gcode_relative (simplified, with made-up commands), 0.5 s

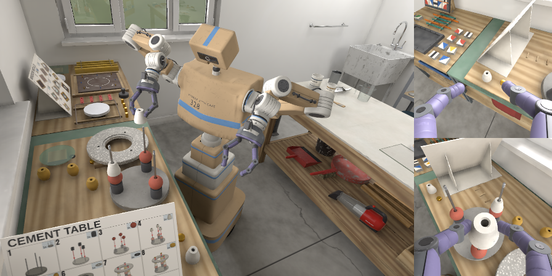R 486 -62 1121, 71 29 -64, 38 -93 0, 31, tips 0 -22 146, 0 26 146. L 510 377 1104, 77 -1 -64, -1 -100 0, 52, tips 0 35 146, 0 -34 147. Base. Camera 1069 593 1634, -70 -41 -59, -55 83 8

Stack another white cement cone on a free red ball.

T1 G91 G1 X0.9 Y2.1 Z-0.3 A0.0 B0.0 C0.0 S16.7
T2 G91 G1 X0.9 Y2.0 Z-1.1 A0.0 B0.0 C0.0 S52.2
M100 (base) -5.2 -4.2 -1.3
